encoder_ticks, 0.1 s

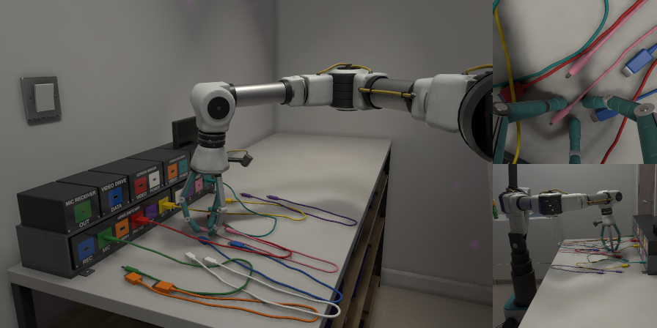R joints 101 48 -94 91 -94 84 134, 616 -212 16, 12 -3 -99, 1 100 -3, 25, tips 0 -19 199, 16 9 199, -16 10 200. Torso joints 247. Base. Camera 199 549 393, 37 -89 -25, -93 -38 -1
3196,2594,974,3084,977,3006,3570,25,0,-19,199,16,9,199,-16,10,200,247,0,0,2048

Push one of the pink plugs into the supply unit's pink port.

3182,2594,971,3083,968,2992,3570,24,0,-19,199,16,9,199,-16,9,200,247,0,0,2048
